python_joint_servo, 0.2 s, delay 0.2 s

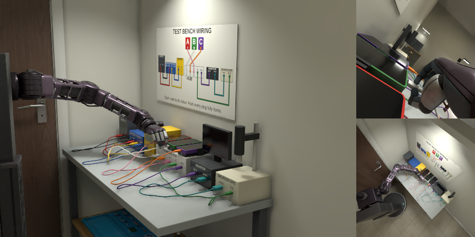R joints 79 40 120 75 6 41 -70, 31 -670 95, -50 -22 -84, -83 -17 54, 1, tips 12 29 90, 15 49 92, 5 38 53, -9 37 47, -18 35 43. Torso joints 645. Base. Camera -1531 -313 523, 95 -25 -19, -25 -97 0
arm.servo_j([1.378, 0.701, 2.098, 1.313, 0.110, 0.721, -1.223])
arm.gripper.move(0.001)
arm.move_thumb(0.012, 0.029, 0.090)
arm.move_index(0.015, 0.049, 0.092)
arm.move_middle(0.005, 0.038, 0.053)
arm.move_ring(-0.009, 0.037, 0.047)
arm.move_little(-0.018, 0.035, 0.043)
torso.move(0.645)
base.move(0.000, 0.000, 0.000)

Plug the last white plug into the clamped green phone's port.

arm.servo_j([1.399, 0.725, 2.099, 1.283, 0.121, 0.739, -1.225])
arm.gripper.move(0.000)
arm.move_thumb(0.016, 0.045, 0.083)
arm.move_index(0.021, 0.029, 0.073)
arm.move_ring(-0.009, 0.037, 0.046)
